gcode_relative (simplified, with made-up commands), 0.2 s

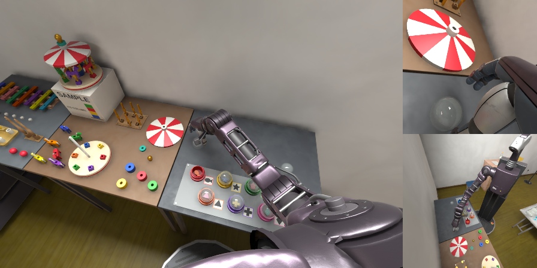R 529 -163 60, 0 0 -100, 96 26 0, 67, tips 12 -1 105, 20 79 106, 5 79 105, -9 34 55, -18 33 50. Base. Head -20 54. Camera 119 -27 678, 55 -20 -81, -34 -94 0

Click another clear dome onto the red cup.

G91 G1 X-0.5 Y0.2 Z-25.9 A0.0 B0.0 C0.0 S58.1
M100 (thumb) 0.0 2.0 0.0
M100 (index) 0.0 -2.1 0.0
M100 (middle) 0.0 -2.6 0.0
